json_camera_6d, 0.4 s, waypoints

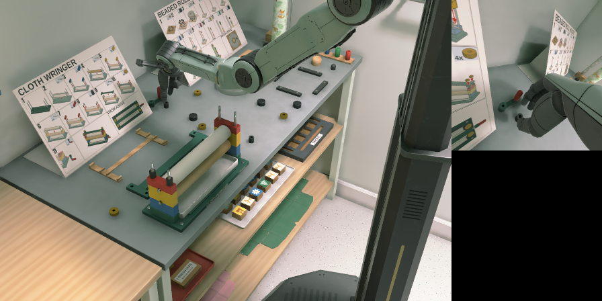R -213 -202 1979, -15 77 62, 11 -61 79, 30, tips 19 32 149, 31 81 150, 8 80 150, -13 48 80. Base. Camera 1119, 0 -79 -62
{"arm": {"position": [-0.213, -0.202, 1.979], "rotation": [-0.983, -0.183, -0.005, 0.109, -0.609, 0.785], "gripper": 0.030, "thumb": [0.019, 0.032, 0.149], "index": [0.031, 0.081, 0.150], "middle": [0.008, 0.080, 0.150], "ring": [-0.013, 0.048, 0.080]}, "base": [0.000, 0.000, 0.000]}

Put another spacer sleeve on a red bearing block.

{"arm": {"position": [-0.213, -0.174, 2.001], "rotation": [-0.983, -0.185, -0.006, 0.110, -0.608, 0.786], "gripper": 0.030, "thumb": [0.019, 0.032, 0.149], "index": [0.031, 0.082, 0.150], "middle": [0.008, 0.080, 0.150], "ring": [-0.013, 0.048, 0.080]}, "base": [0.000, 0.000, 0.000]}
